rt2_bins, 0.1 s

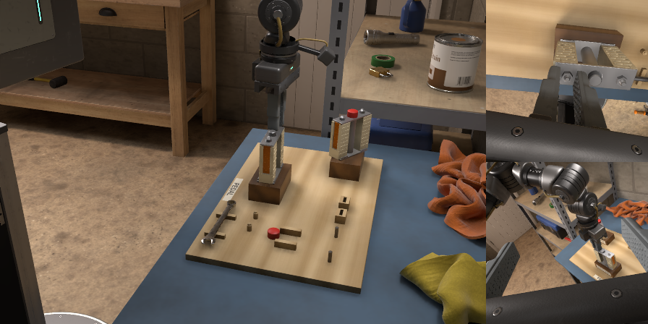R 398 -36 497, 36 90 -23, 91 -40 -15, 110. L 536 245 144, 0 0 -100, 11 -99 0, 16. Base. Camera 963 -623 558, -44 77 -46, 87 50 1

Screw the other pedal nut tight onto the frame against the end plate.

0 128 128 128 128 128 128 0 128 128 128 128 128 173 218 128 128 128
